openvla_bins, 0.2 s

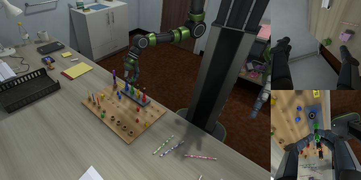R -23 -64 1050, 2 76 65, 76 -43 48, 7, tips 0 -12 146, 12 11 146, -12 12 147. L 369 51 505, -51 84 -19, 31 39 87, 126, tips 0 75 145, 12 -74 147, -12 -74 147. Base. Camera 775, -1 -76 -65

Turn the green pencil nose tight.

128 128 128 128 112 114 20 128 124 129 128 131 129 128 132 129 128 128 128 128 128 128 255 128 128 128 128 128 128 128 128 128 128 128 128
